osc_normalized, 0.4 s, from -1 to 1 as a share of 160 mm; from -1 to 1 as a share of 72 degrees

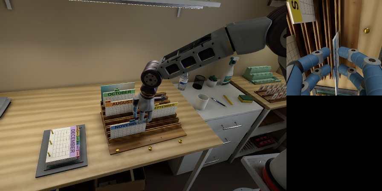R 826 -322 938, 8 -14 -99, -18 97 -15, 12, tips 19 -14 146, 18 14 146, -18 14 146, -18 -14 146. Base. Camera 950 209 1458, -19 -79 -58, -98 16 10

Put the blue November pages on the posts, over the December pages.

[-0.002, 0.000, -0.100, 0.000, 0.000, 0.000, 0.86, 0.000, 0.011, 0.000, 0.000, -0.014, -0.002, 0.000, -0.016, 0.000, 0.000, 0.019, 0.000, 0.000, 0.000, 0.000]
